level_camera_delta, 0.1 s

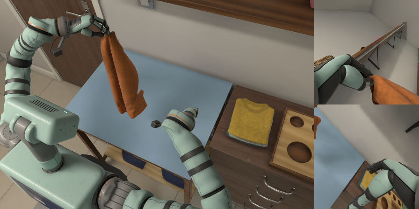R 30 799 431, 0 100 1, 46 -1 89, 81, tips 13 -10 103, 18 89 104, 3 90 105. L -222 554 659, 69 70 16, -69 71 -14, 0, tips 12 -31 104, 18 -42 106, 4 -40 105. Base. Camera 1125, -8 83 55, 100 10 0

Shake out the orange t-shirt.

R501498502499500501500 L501499502499500500500t506463478i496525485m502512492 B500500500
